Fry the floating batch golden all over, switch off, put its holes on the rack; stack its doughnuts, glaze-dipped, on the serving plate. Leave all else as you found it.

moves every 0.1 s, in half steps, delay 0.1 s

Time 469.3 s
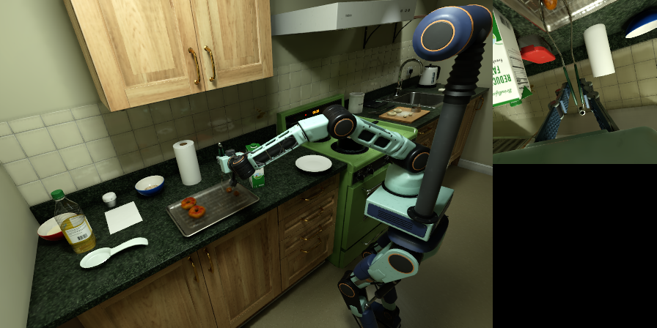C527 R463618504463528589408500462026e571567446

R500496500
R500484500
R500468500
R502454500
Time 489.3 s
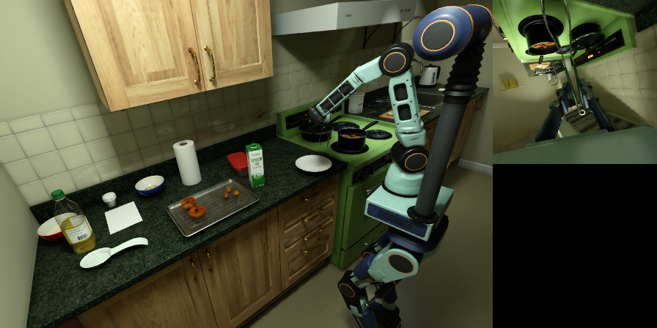C527 R602601578541528587409502542024e623526470

R581494572502512502500e496502522
R581496570502510502500
R580494568502510500500
R582492568502510500500
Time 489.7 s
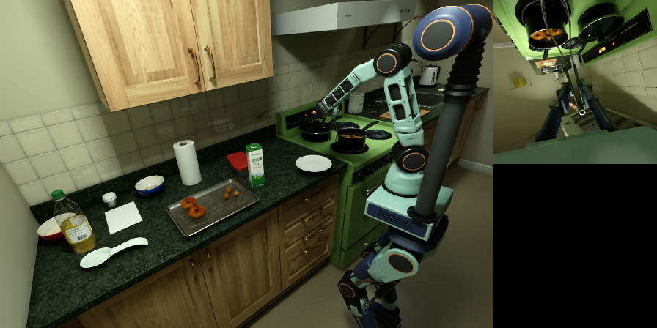C527 R620600593548528583413501550024e622527475

R580492568502510502500
R585492565504510503500
R585492563504508503500
R583496560504506503500
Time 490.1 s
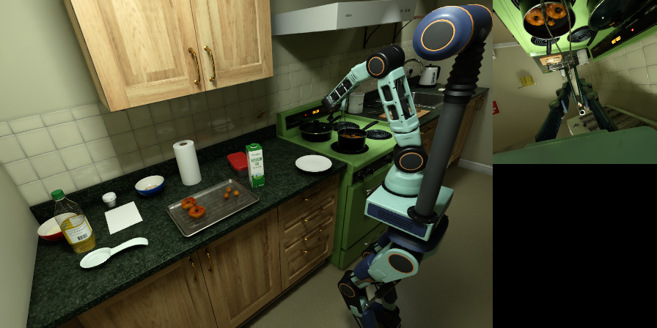C527 R639598608554527580418498557024e620529482

R582502558504506503500
R575514552
R566524546
R555524538
